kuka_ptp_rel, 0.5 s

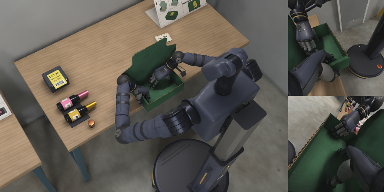R joints 32 28 -51 97 62 -64 -35, 460 -33 795, 1 2 -100, 19 98 2, 96, tips 16 -9 122, 21 106 124, 4 107 125, -13 107 121, -28 103 103. L joints 33 32 -44 91 81 -93 -45, 403 139 812, -37 14 -92, 6 99 12, 12, tips 15 -36 122, 20 -62 124, 4 -63 124, -13 -64 121, -27 -65 109. Torso joints 714. Base. Camera -336 769 2502, 39 -34 -86, -60 -80 4

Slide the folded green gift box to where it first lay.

L: PTP_REL {A1 0.27, A2 -0.08, A3 -0.63, A4 0.43, A5 -1.02, A6 -0.20, A7 0.47}
L: GRIP(11.3)
L: SET_thumb({thumb_x -0.1, thumb_y 3.2, thumb_z 1.6})
L: SET_index({index_x 1.0, index_y -2.8, index_z 1.0})
L: SET_middle({middle_x 0.0, middle_y -1.2, middle_z 1.0})
L: SET_ring({ring_x 0.0, ring_y -0.6, ring_z 1.0})
L: SET_little({little_x 0.0, little_y 1.5, little_z 0.0})
